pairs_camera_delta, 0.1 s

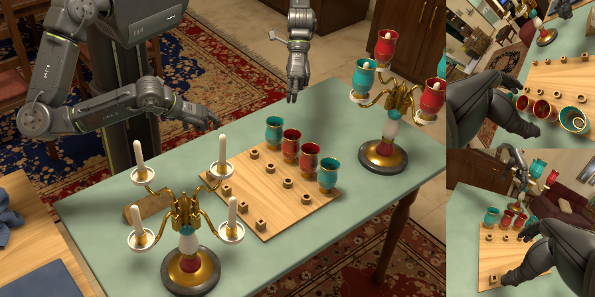R -62 -62 1365, 14 53 83, 99 -10 -11, 69, tips 13 -2 105, 20 80 106, 5 80 106, -9 34 55, -18 33 50. L 198 -167 1437, 1 75 67, 9 -66 74, 68, tips 13 1 105, 20 -79 106, 5 -79 105, -8 -33 56, -18 -33 50. Base. Camera 1090, -1 -74 -67

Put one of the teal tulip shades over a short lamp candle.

R: position x=+43 y=-12 z=+28 rotation rx=+6.6 ry=+9.4 rz=+5.2 grip=+1 thumb thumb_x=+0 thumb_y=+0 thumb_z=+0 index index_x=+0 index_y=+0 index_z=+0 middle middle_x=+0 middle_y=+0 middle_z=+0 ring ring_x=+0 ring_y=+0 ring_z=+0 little little_x=+1 little_y=+0 little_z=-1 | L: position x=+0 y=+0 z=+0 grip=+1 thumb thumb_x=+0 thumb_y=+0 thumb_z=+0 index index_x=+0 index_y=+0 index_z=+0 middle middle_x=+0 middle_y=+0 middle_z=+0 ring ring_x=+0 ring_y=+0 ring_z=+0 little little_x=+0 little_y=+0 little_z=-1 | base forward=+0 left=+0 turn_left=+0.0
